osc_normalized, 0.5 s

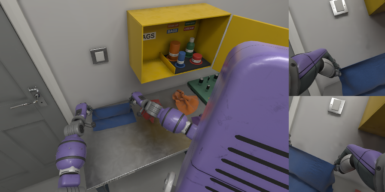R 737 -65 108, 52 34 -78, 83 0 55, 0, tips 12 46 123, 21 48 125, 3 52 127, -12 47 122. L 758 177 108, 52 -34 -78, -83 1 -56, 0, tips 16 -39 126, 22 -53 127, 3 -49 126, -13 -47 122. Base. Camera 89 118 824, 65 -28 -70, -38 -92 2

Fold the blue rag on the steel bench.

[0.294, -0.027, 0.143, 0.003, -0.053, -0.003, 1.00, 0.000, 0.000, 0.000, 0.000, 0.000, 0.000, 0.000, 0.000, 0.000, 0.000, 0.000, 0.000, 0.316, -0.015, 0.123, 0.003, -0.049, -0.008, 1.00, 0.000, 0.000, 0.000, 0.000, 0.000, 0.000, 0.000, 0.000, 0.000, 0.000, 0.000, 0.000, 0.000, 0.000, 0.000]
